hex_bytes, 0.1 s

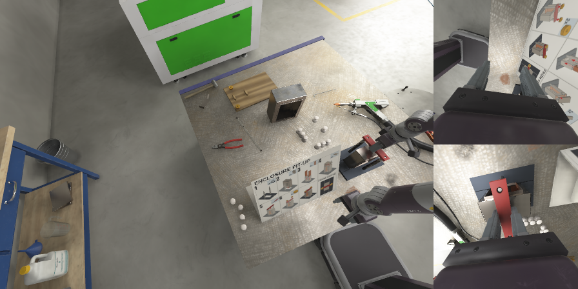R 631 840 352, -3 100 1, -93 -2 -37, 25. L 396 801 79, 2 100 -1, -36 2 93, 65. Base. Camera 1014, -11 89 44, 99 13 0

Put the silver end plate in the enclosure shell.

8037F6820800800800FDC8008008008008008004E3800800800
